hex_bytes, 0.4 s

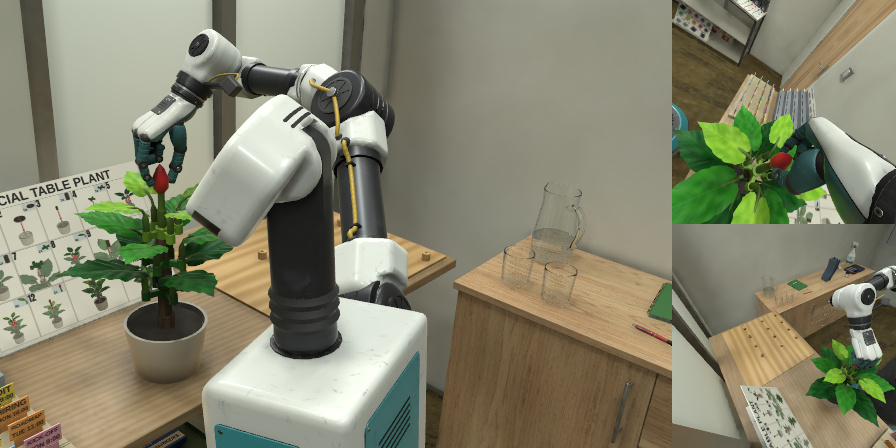R -271 442 1169, -1 100 1, -81 -1 -59, 11, tips 15 29 125, 16 66 125, 7 45 69, -10 41 62, -22 40 56. Base. Camera 823, 2 40 92, 100 -6 0

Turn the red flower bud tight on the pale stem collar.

800800800800800800D4C78174881F8328AF828800800800800800800800800800800800800
